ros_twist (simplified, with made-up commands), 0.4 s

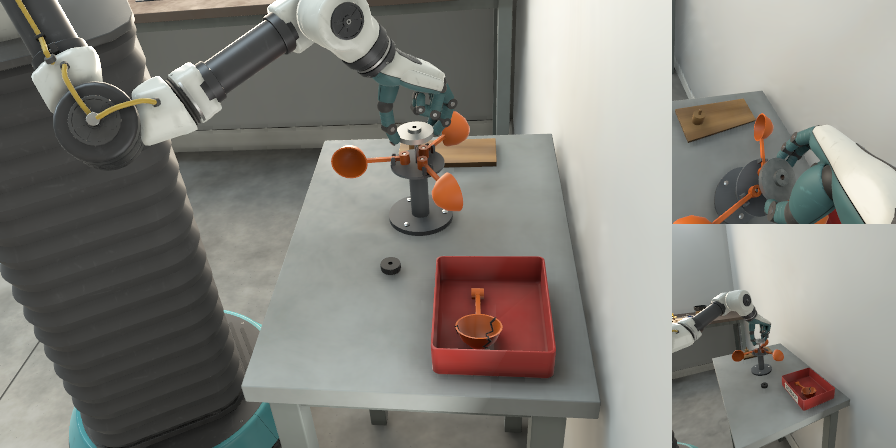R 471 -400 157, 0 0 -100, 100 -1 0, 47, tips 14 14 124, 24 77 126, 6 76 125, -10 43 56, -22 42 51. Base. Camera 112 -1187 635, 22 78 -59, 93 -35 -13

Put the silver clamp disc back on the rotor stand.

twist: {linear: {x: 0.003, y: 0.001, z: -0.011}, angular: {x: -0.02, y: -0.02, z: 0.00}}
gripper: {position: 0.032}
thumb: {thumb_x: 0.000, thumb_y: 0.000, thumb_z: 0.000}
index: {index_x: 0.000, index_y: 0.000, index_z: 0.000}
middle: {middle_x: 0.000, middle_y: 0.000, middle_z: 0.000}
ring: {ring_x: 0.000, ring_y: 0.000, ring_z: 0.000}
little: {little_x: 0.000, little_y: 0.000, little_z: 0.000}
cmd_vel: {linear: {x: 0.000, y: 0.000}, angular: {z: 0.000}}
